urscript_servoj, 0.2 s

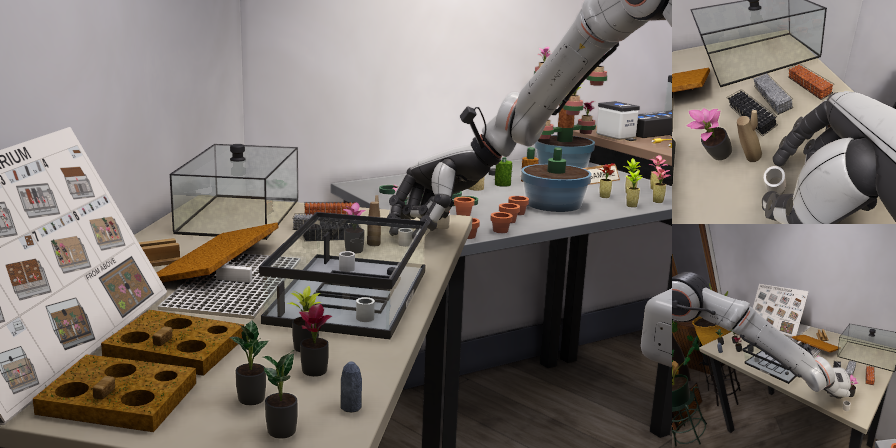R joints 20 56 77 55 46 -65, 792 -60 26, -4 58 -82, 99 -7 -10, 13, tips 22 40 176, 30 95 178, 8 52 100, -13 48 93, -28 48 86. Torso joints 514. Base. Camera -283 1081 526, 71 -63 -30, -66 -75 0
servoj([0.3422, 0.9704, 1.3456, 0.9550, 0.8029, -1.1376])
rq_move(231)
set_thumb([0.022, 0.040, 0.176])
set_index([0.030, 0.095, 0.178])
set_middle([0.008, 0.052, 0.100])
set_ring([-0.013, 0.048, 0.093])
set_little([-0.028, 0.048, 0.086])
set_torso([0.514])
set_base([0.000, 0.000, 0.0000])

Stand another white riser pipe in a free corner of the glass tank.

servoj([0.3399, 0.9711, 1.3493, 0.9634, 0.7970, -1.1424])
set_thumb([0.021, 0.040, 0.176])
set_ring([-0.014, 0.048, 0.093])
set_little([-0.027, 0.049, 0.086])
set_base([0.000, 0.000, 0.0001])
